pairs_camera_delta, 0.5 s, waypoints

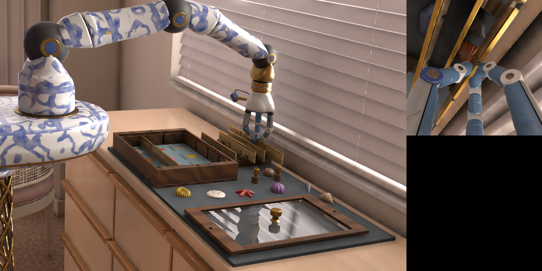R 160 12 2004, -7 96 27, 90 -6 44, 0, tips 0 -10 146, 5 4 146, -5 4 145. Base. Camera 614, 7 -96 -27

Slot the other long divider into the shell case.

position x=-5 y=-40 z=-16 rotation rx=+0.6 ry=-7.8 rz=-2.2 grip=+36 thumb thumb_x=+0 thumb_y=+28 thumb_z=-19 index index_x=-32 index_y=-20 index_z=-31 middle middle_x=+30 middle_y=-19 middle_z=-30 | base forward=+0 left=+0 turn_left=+0.0
